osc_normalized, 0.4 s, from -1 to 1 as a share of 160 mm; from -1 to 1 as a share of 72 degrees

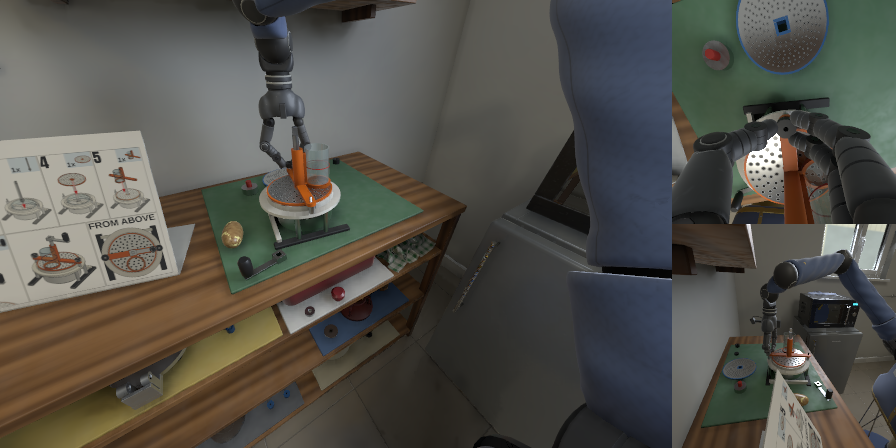R 772 -7 142, 0 1 -100, 3 -100 -1, 13, tips 0 -19 175, 15 17 177, -15 17 177. Base. Camera 141 -19 387, 78 -15 -61, -20 -98 0

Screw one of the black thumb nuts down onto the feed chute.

[0.012, -0.008, 0.000, -0.001, 0.007, -0.600, 1.00, 0.000, 0.000, 0.000, 0.000, 0.000, 0.000, 0.000, 0.000, 0.000, 0.000, 0.000, 0.000]
